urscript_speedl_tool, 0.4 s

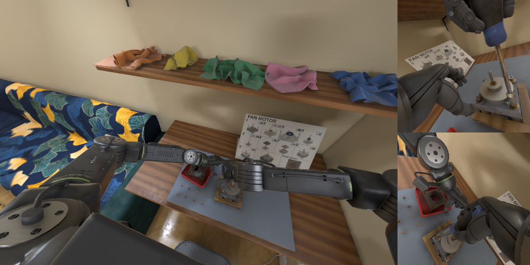R 113 509 252, -4 100 -4, -5 4 100, 21, tips 13 21 105, 21 53 106, 4 55 105, -9 36 47, -18 35 43. L 113 615 329, 42 89 -19, -87 34 -36, 49, tips 13 -8 104, 20 -70 106, 5 -70 105, -8 -34 55, -18 -33 50. Base. Camera 753, 0 71 70, 100 0 0

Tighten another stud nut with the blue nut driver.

speedl(in_tool([0.002, -0.001, -0.013, 0.03, -0.03, -0.66]), a=5) # right
rq_move(236) # right
set_thumb([-0.001, 0.003, -0.001]) # right
set_index([0.000, 0.000, 0.000]) # right
set_middle([0.000, 0.004, 0.000]) # right
set_ring([0.000, 0.000, 0.000]) # right
set_little([0.000, 0.000, 0.000]) # right
speedl(in_tool([-0.001, 0.001, 0.000, 0.00, 0.00, 0.00]), a=5) # left
rq_move(98) # left
set_thumb([0.000, 0.000, 0.000]) # left
set_index([0.000, 0.000, 0.000]) # left
set_middle([0.000, 0.000, 0.000]) # left
set_ring([0.000, 0.000, 0.000]) # left
set_little([0.000, 0.000, 0.000]) # left
set_base([0.000, 0.000, 0.000])
